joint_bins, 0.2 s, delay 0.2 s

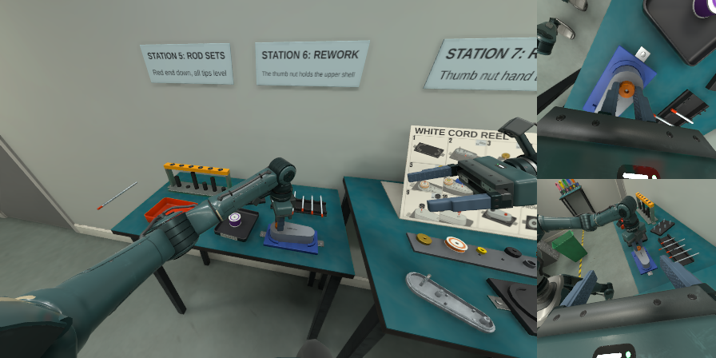R joints 46 50 -14 94 -63 90 -42, 472 -228 313, 9 90 -43, 98 -15 -10, 110. L joints 61 11 -55 71 52 -104 -22, 541 75 71, 1 0 -100, 93 38 1, 25. Torso joints 403. Base. Camera 116 19 530, 82 18 -55, 21 -98 0

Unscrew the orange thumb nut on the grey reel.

128 128 128 128 128 128 128 255 120 122 143 129 113 122 206 0 128 128 128 128
